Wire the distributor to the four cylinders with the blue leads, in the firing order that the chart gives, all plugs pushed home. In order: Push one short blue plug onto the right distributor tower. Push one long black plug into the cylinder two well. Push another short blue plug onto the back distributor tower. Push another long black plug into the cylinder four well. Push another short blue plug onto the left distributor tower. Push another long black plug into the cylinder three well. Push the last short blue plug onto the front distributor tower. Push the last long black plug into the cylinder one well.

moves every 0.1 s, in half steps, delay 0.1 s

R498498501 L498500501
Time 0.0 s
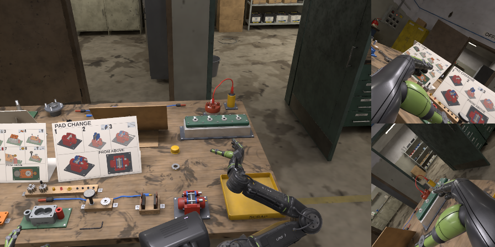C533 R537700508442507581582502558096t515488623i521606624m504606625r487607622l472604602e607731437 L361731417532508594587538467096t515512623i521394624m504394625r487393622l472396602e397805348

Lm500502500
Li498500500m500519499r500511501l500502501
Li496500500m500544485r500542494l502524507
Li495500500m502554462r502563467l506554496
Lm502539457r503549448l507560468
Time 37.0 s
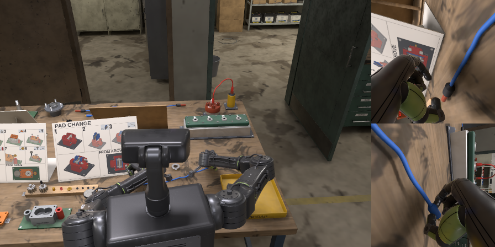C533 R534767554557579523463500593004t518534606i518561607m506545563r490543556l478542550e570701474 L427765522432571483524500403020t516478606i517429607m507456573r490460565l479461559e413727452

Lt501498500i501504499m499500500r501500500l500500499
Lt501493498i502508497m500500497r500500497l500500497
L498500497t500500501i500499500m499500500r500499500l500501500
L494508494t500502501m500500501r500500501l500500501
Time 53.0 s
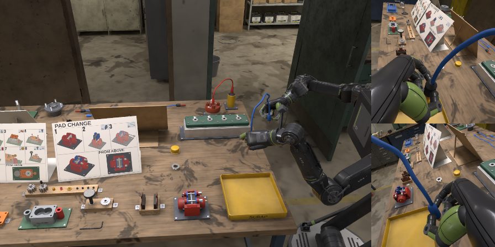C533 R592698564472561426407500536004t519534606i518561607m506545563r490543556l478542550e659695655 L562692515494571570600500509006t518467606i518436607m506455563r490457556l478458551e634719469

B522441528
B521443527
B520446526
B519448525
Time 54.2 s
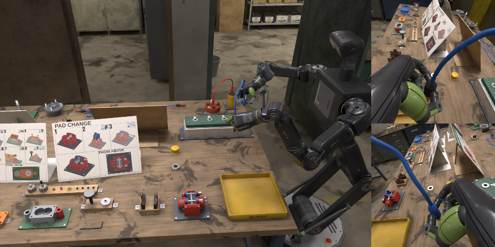C533 R571698597486562422402500518004t518534606i518561607m506545563r490543556l478542550e618695701 L551692544481571568596500527006t518467606i518436607m506455563r490457556l478458551e630719513

B506484507
B504489505
B502493504
hold
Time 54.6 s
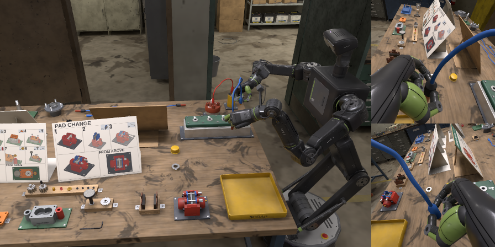C533 R568698601488562422401500516004t517534606i518561607m506545563r490543556l478542550e614695704 L549692547479571568596500529006t518467606i518436607m506455563r490457556l478458551e629719517

B499497501
B497494503
B495488506
B493483508
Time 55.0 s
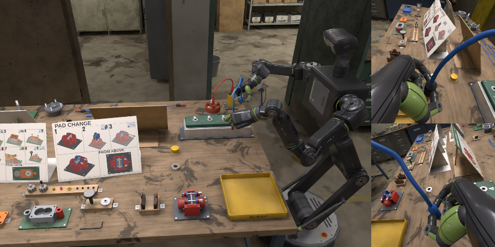C533 R569698601489562422401500515004t517534606i518561607m506545563r490543556l478542550e614695707 L551692547479570568595500530006t518467606i518436607m506455563r490457556l478458551e631719519

B492479510
Lt501494497 B490474512
B488470514
B486466517
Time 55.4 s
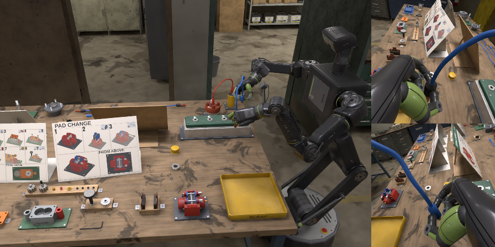C533 R572698607491562422401500512004t517534606i518561607m506545563r490543556l478542550e614695715 L555692553477571567594500533006t518467606i518436607m506455563r490457556l478458551e637719528

B485462519
B484458520
B483454522
B481450523
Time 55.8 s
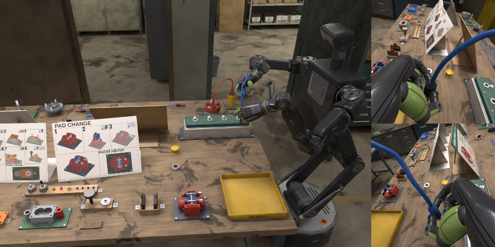C533 R577698619496562421400500505004t517534606i518561607m506545563r490543556l478542550e612695729 L564692564472571565592500539006t518467606i518436607m506455563r490457556l478458551e647719544

B480447525
B479444527
B478442528
B477439529
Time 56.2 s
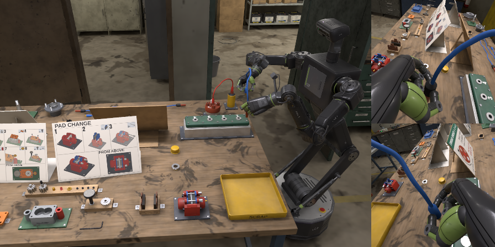C533 R583698635502562421400500497004t517534606i518561607m506545563r490543556l478542550e608695747 L574692579467571563589500546006t518467606i518436607m506455563r490457556l478458551e658719565

B476437530
B476435531
B475434532
B475432533
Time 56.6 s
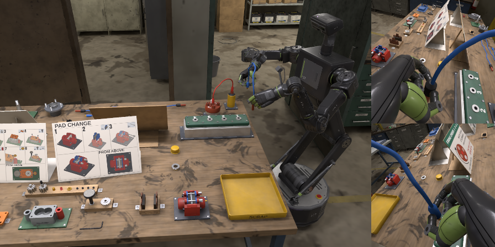C533 R587698651509562422401500489004t517534606i518561607m506545563r490543556l478542550e602695767 L583692595462571560584500554006t518467606i518436607m506455563r490457556l478458551e669719591

B475431532
B474430533
B474431533
B474430534
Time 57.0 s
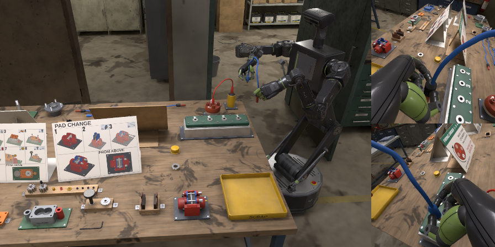C533 R590698672517562423402500479004t517534606i518561607m506545563r490543556l478542550e594695788 L592692615456571556579500562006t518466606i518436607m506455563r490457556l478458551e678719620

B474431533
Lt501495498 B474432533
B475434532
B476434531
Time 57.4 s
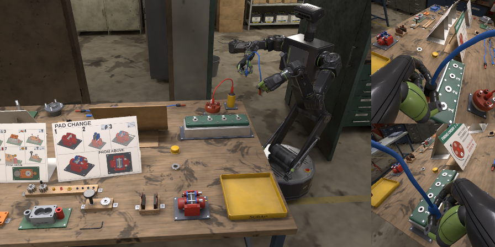C533 R591698692524562425405500469004t517534606i518561607m506545563r490543556l478542550e584695808 L599692636451571551572500569006t518467606i518436607m506455563r490457556l478458551e684719649

B476435530
B477438530
B478440529
B478443527
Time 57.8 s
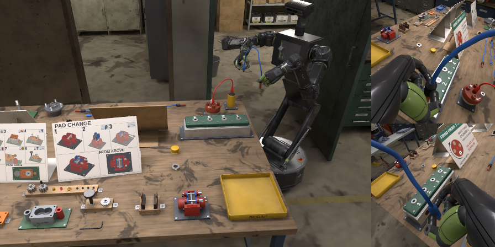C533 R590698711531562428408500460004t517534606i518561607m506545563r490543556l478542550e572695826 L603692656446571546565500576006t518467606i518436607m506455563r490457556l478458551e686719677

B479446526
B480449525
B482452523
B483456521
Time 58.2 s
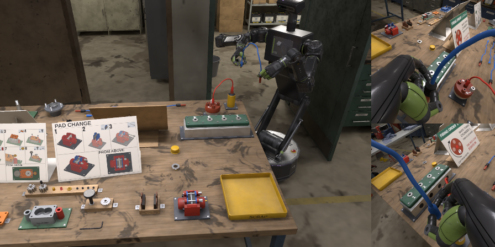C533 R588698729537562431412500453004t517534606i518561607m506545563r490543556l478542550e562695840 L606692675443571541559500581006t518467606i518436607m506455563r490457556l478458551e687719699

B485460519
B486464517
B488468515
B489473513
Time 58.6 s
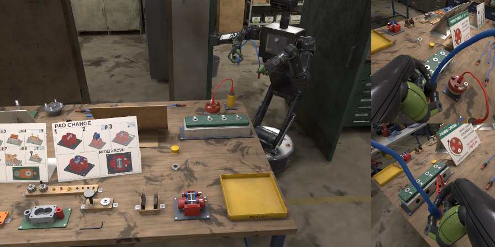C533 R586698739541562432414500449004t517534606i518561607m506545563r490543556l478542550e554695849 L606692685441571539555500584006t518467606i518436607m506455563r490457556l478458551e686719715

B491477511
B492481509
B494486507
B496491505
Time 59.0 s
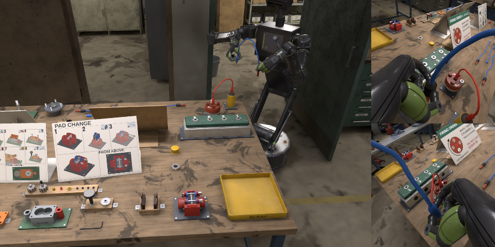C533 R584698745543562434416500446004t517534606i518561607m506545563r490543556l478542550e549695853 L606692692440571537552500586006t518467606i518436607m506455563r490457556l478458551e686719724

B499495503
hold
hold
hold
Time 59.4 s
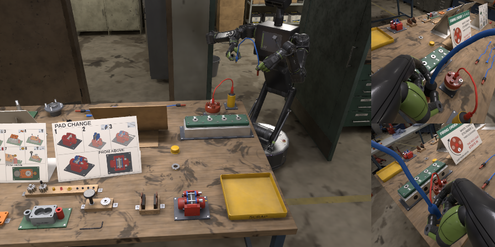C533 R584698746543562434416500445004t517534606i518561607m506545563r490543556l478542550e548695854 L606692693439571536551500586006t518467606i518436607m506455563r490457556l478458551e685719725

hold
hold
hold
hold
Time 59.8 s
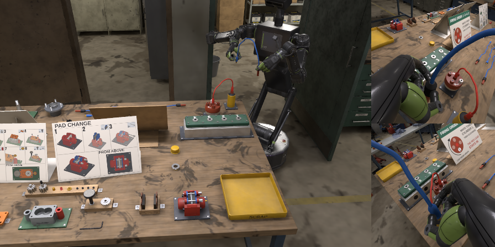C533 R584698746543562434416500445004t517534606i518561607m506545563r490543556l478542550e548695854 L606692693439571536551500586006t518467606i518436607m506455563r490457556l478458551e685719725

hold
hold
hold
B501498501
B504495503
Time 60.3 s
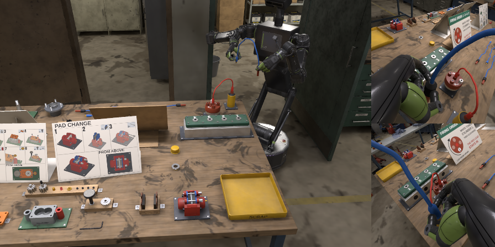C533 R584698746543562434416500445004t517534606i518561607m506545563r490543556l478542550e548695854 L607692693439571536551500586006t518467606i518436607m506455563r490457556l478458551e685719725

B508489506
B513483509
B517478512
B521473515
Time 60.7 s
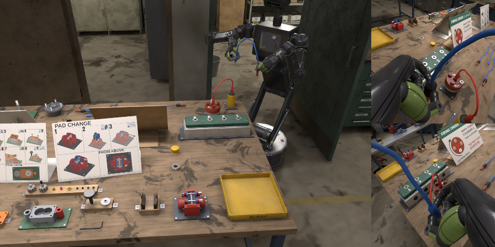C533 R580698744544562435418500443004t517534606i518561607m506545563r490543556l478542550e539695851 L603692692438570535549500587006t518467606i518436607m506455563r490457556l478458551e679719726

B524468518
B528463520
B531459522
B534456525
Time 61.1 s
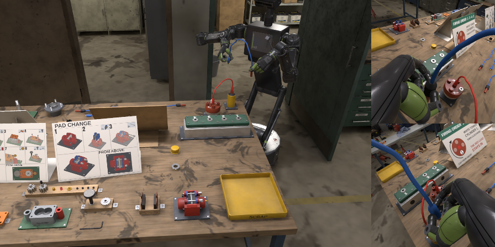C533 R565698739549562438421500438004t517534606i518561607m506545563r490543556l478542550e519695844 L591692689436571531544500590006t518467606i518436607m506455563r490457556l478458551e666719728

B537453527
B539450528
B541447529
B542446530
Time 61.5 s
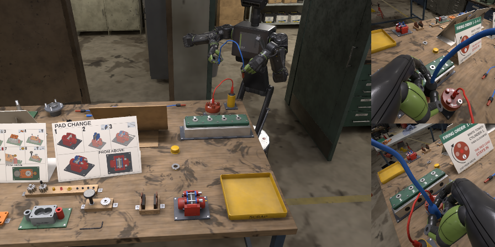C533 R545698732554562443427500432004t517534606i518561607m506545563r490543556l478542550e491695832 L576692684434571525536500593006t518467606i518436607m506455563r490457556l478458551e648719729

B543444531
B544444532
B545443532
B545443532
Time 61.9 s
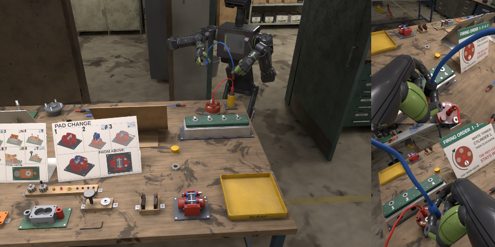C533 R527698723558562447433500426004t517534606i518561607m506545563r490543556l478542550e461695816 L562692678432571520528500596006t518467606i518436607m506455563r490457556l478458551e627719728

B544444531
B543445531
B541448529
B539450528
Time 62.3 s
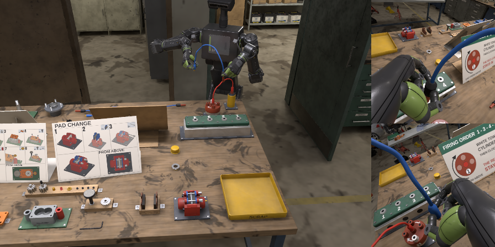C533 R507698710563562453440500420004t517534606i518561607m506545563r490543556l478542550e434695797 L546692669431571513519500598006t518467606i518436607m506455563r490457556l478458551e607719725

B536453526
B534455525
B531459523
B529463521
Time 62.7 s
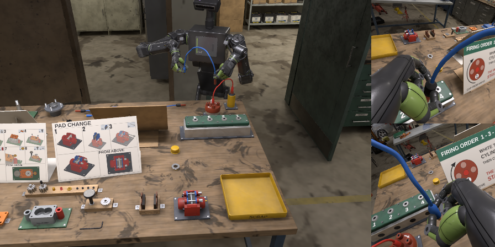C533 R492698699567562458447500415004t517534606i518561607m506545563r490543556l478542550e412695781 L534692661430571508511500599006t518467606i518436607m506455563r490457556l478458551e591719722

Rt501507497i501495498 B525468518
B521473515
B517477512
B513483509
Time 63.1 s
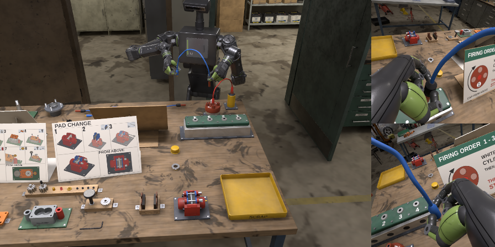C533 R483698691569562462451500413004t518534606i518561607m506545563r490543556l478542550e400695769 L527692654430571504505500600006t518467606i518436607m506455563r490457556l478458551e582719719

B509488506
B505493503
hold
hold
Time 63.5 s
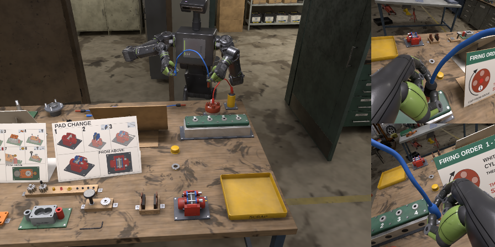C533 R481698688569562463453500412004t518534606i518561607m506545563r490543556l478542550e397695766 L526692653429571503503500600006t518467606i518436607m506455563r490457556l478458551e579719718

hold
hold
hold
hold
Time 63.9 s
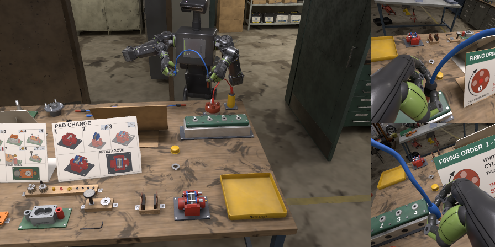C533 R481698688569562463453500412004t518534606i518561607m506545563r490543556l478542550e396695766 L526692653429570503504500600006t518467606i518436607m506455563r490457556l478458551e578719718

hold
hold
hold
R515508505501502502500 L516508499499498498500
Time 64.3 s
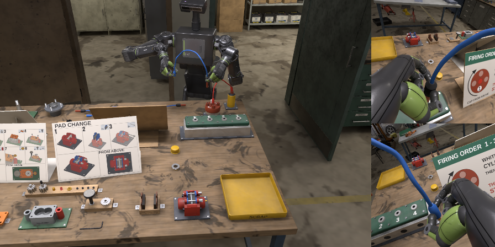C533 R480698688569562463453500412004t518534606i518561607m506545563r490543556l478542550e397695766 L525692653429570503504500600006t518467606i518436607m506455563r490457556l478458551e578719718

R530522507503504505500 L533522495500496496500
R550536508504508507500 L557538492500496496500
R566544510504510509500 L576550489500494496500
R579548511505510511500 L587554487500492493500
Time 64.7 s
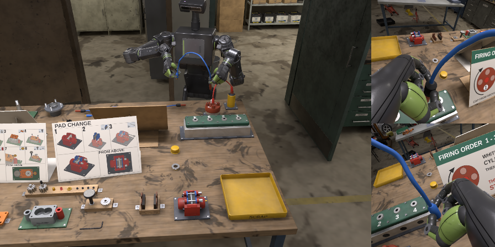C533 R487704689565565461449500414004t518534606i518561607m506545563r490543556l478542550e404698757 L533698651431573500501501600006t518467606i518436607m506455563r490457556l478458551e585722721

R496492500499498498500 L502500503500500500500t500494498i501507497
hold
R469482503498498497500
R494496506 Li501506497
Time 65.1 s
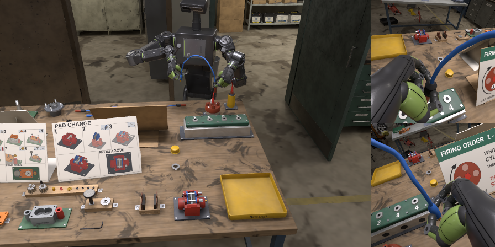C533 R489705689565565462449500414004t518534606i518561607m506545563r490543556l478542550e404698758 L535699651431572500501501600006t517467606i518436607m506455563r490457556l478458551e585723722

L503496501
hold
hold
L498496504
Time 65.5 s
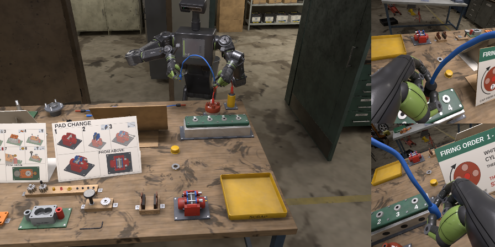C533 R489705689565566461449500414004t518534606i518561607m506545563r490543556l478542550e404698758 L535699650431572500501501600006t517467606i518436607m506455563r490457556l478458551e585722722

hold
Le524490501
Le554478506
Le566468507
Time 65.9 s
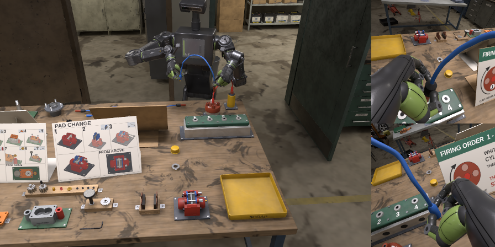C533 R489705689565565461449500414004t518534606i518561607m506545563r490543556l478542550e404698758 L535698651431573500501501600006t517467606i518436607m506455563r490457556l478458551e590720722

Le564462506
Lt501492497i501508497e558462508
Lt501491496i501509496e553458509
Lt501492496i501508496e550452508
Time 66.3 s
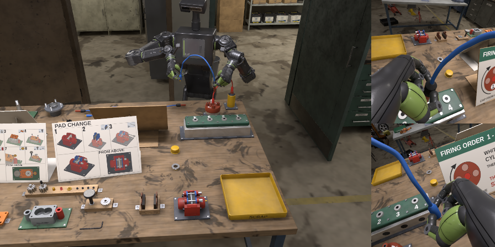C533 R489705689565565461449500414004t518534606i518561607m506545563r490543556l478542550e404698758 L535698651431573500501501600006t517467606i518436607m506455563r490457556l478458551e604712724

L499498503t501494497i501506497e544454509
Lt501493497i501507497e539452508
Lt501495498i501505498e534452509
Lt501494498i501506498e530454509
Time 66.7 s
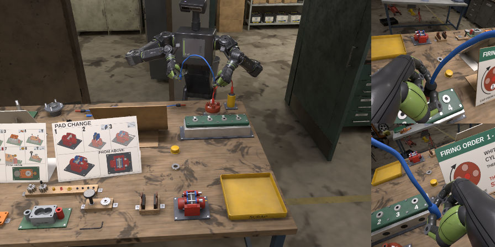C533 R489705689565565461449500414004t518534606i518561607m506545563r490543556l478542550e404698758 L535698650431573500501501600006t518467606i518436607m506455563r490457556l478458551e613701726

Lt501495498i501505498
hold
hold
R512508504501502502500 L514510500502498499500e509496506
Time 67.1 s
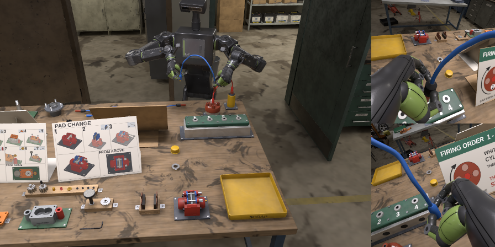C533 R489705689565565461449500414004t518534606i518561607m506545563r490543556l478542550e404698758 L535698651431572500501501600006t518467606i518436607m506455563r490457556l478458551e615698727

R530520507503504505500 L534522497501498497500
R551534510504508509500e545506459 L558536494500496496500
R564544511504510509500e566508450 L573546491501494494500
R571546511505510511500i501493497e574514449 L579550489500494493500
